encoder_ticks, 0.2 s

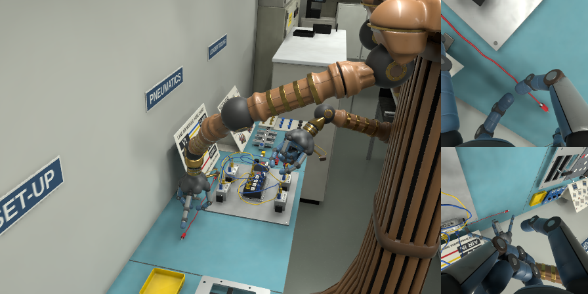R joints -7 -37 -16 143 13 -64 -31, 383 15 289, 53 53 -67, 47 48 74, 0, tips 0 32 135, 30 0 179, 0 -24 86, -30 0 179. L joints 12 70 -125 59 -91 50 -127, 714 64 56, 0 0 -100, -100 0 0, 12, tips 0 16 163, 145 0 158, 0 -16 163, -145 0 159. Torso joints 655. Base. Camera 252 1447 1071, 22 -87 -44, -97 -26 2
1972,1625,1867,3670,2198,1325,1695,0,0,32,135,30,0,179,0,-24,86,-30,0,179,2184,2842,624,2714,1013,2618,608,12,0,16,163,145,0,158,0,-16,163,-145,0,159,655,0,0,2048

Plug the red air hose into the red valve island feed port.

1972,1625,1867,3670,2199,1324,1695,0,0,41,109,29,0,179,0,-22,102,-30,0,179,2177,2825,627,2684,1018,2614,606,12,0,16,163,147,0,158,0,-16,163,-147,0,158,655,0,0,2048
